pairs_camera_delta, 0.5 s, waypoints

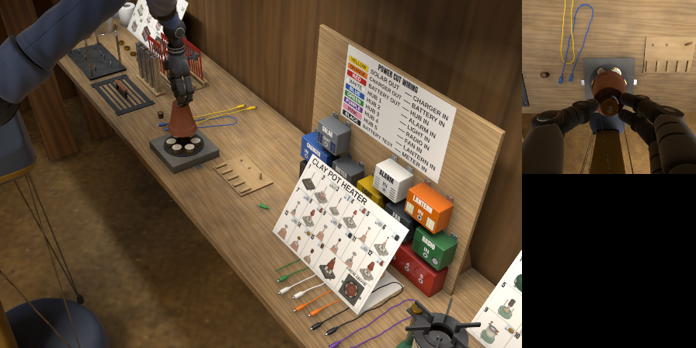R -294 -282 2222, -1 78 63, 51 55 -67, 34, tips 0 -29 177, 15 27 178, -15 27 178. Base. Camera 1439, 1 -78 -63

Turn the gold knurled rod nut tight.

position x=-2 y=+1 z=-1 rotation rx=+0.6 ry=-42.0 rz=-34.1 thumb thumb_x=+0 thumb_y=-1 thumb_z=-1 index index_x=+0 index_y=+0 index_z=+0 middle middle_x=+0 middle_y=+0 middle_z=+0 | base forward=+0 left=+0 turn_left=+0.0
